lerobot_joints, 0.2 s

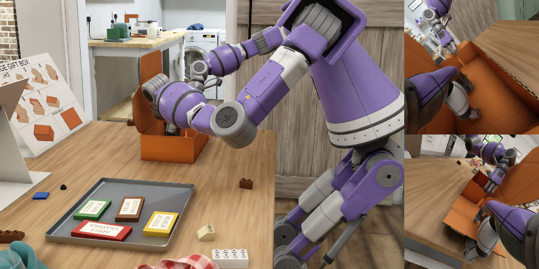R joints 82 64 -80 92 118 -51 -79, 442 -232 789, 1 8 -100, 9 99 8, 27, tips 16 18 106, 16 76 107, 6 43 74, -10 40 66. L joints 62 23 -41 92 67 -83 -52, 466 41 799, 0 5 -100, 5 100 5, 47, tips 15 -15 124, 21 -78 125, 4 -77 125, -12 -78 121. Torso joints 416. Base. Camera 164 1383 1248, 15 -95 -29, -99 -16 1
{"right_j1.pos": 81.5, "right_j2.pos": 63.9, "right_j3.pos": -79.7, "right_j4.pos": 91.7, "right_j5.pos": 118.0, "right_j6.pos": -51.5, "right_j7.pos": -78.8, "right_grip.pos": 28, "right_thumb_x.pos": 15.5, "right_thumb_y.pos": 17.8, "right_thumb_z.pos": 106.5, "right_index_x.pos": 16.2, "right_index_y.pos": 76.2, "right_index_z.pos": 107.2, "right_middle_x.pos": 6.1, "right_middle_y.pos": 43.3, "right_middle_z.pos": 74.0, "right_ring_x.pos": -9.8, "right_ring_y.pos": 40.2, "right_ring_z.pos": 66.0, "left_j1.pos": 62.1, "left_j2.pos": 23.4, "left_j3.pos": -40.6, "left_j4.pos": 92.1, "left_j5.pos": 66.8, "left_j6.pos": -83.3, "left_j7.pos": -52.0, "left_grip.pos": 49, "left_thumb_x.pos": 14.9, "left_thumb_y.pos": -15.3, "left_thumb_z.pos": 124.0, "left_index_x.pos": 20.9, "left_index_y.pos": -77.5, "left_index_z.pos": 125.4, "left_middle_x.pos": 4.2, "left_middle_y.pos": -77.3, "left_middle_z.pos": 125.2, "left_ring_x.pos": -12.4, "left_ring_y.pos": -78.3, "left_ring_z.pos": 121.4, "t1.pos": 415.6, "forward.pos": 0.0, "left.pos": 0.0, "turn_left.pos": 0.0}

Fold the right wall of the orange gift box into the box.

{"right_j1.pos": 87.5, "right_j2.pos": 63.9, "right_j3.pos": -82.2, "right_j4.pos": 98.0, "right_j5.pos": 114.9, "right_j6.pos": -50.6, "right_j7.pos": -69.7, "right_grip.pos": 28, "right_thumb_x.pos": 15.6, "right_thumb_y.pos": 17.8, "right_thumb_z.pos": 106.5, "right_index_x.pos": 16.2, "right_index_y.pos": 75.7, "right_index_z.pos": 107.4, "right_middle_x.pos": 6.1, "right_middle_y.pos": 43.4, "right_middle_z.pos": 74.1, "right_ring_x.pos": -9.8, "right_ring_y.pos": 40.2, "right_ring_z.pos": 66.1, "left_j1.pos": 62.1, "left_j2.pos": 23.2, "left_j3.pos": -41.3, "left_j4.pos": 91.7, "left_j5.pos": 65.7, "left_j6.pos": -83.1, "left_j7.pos": -51.8, "left_grip.pos": 55, "left_thumb_x.pos": 14.7, "left_thumb_y.pos": -15.6, "left_thumb_z.pos": 124.0, "left_index_x.pos": 21.0, "left_index_y.pos": -90.1, "left_index_z.pos": 125.3, "left_middle_x.pos": 4.4, "left_middle_y.pos": -77.1, "left_middle_z.pos": 125.5, "left_ring_x.pos": -12.9, "left_ring_y.pos": -78.3, "left_ring_z.pos": 121.4, "t1.pos": 414.0, "forward.pos": 0.0, "left.pos": 0.0, "turn_left.pos": 0.0}
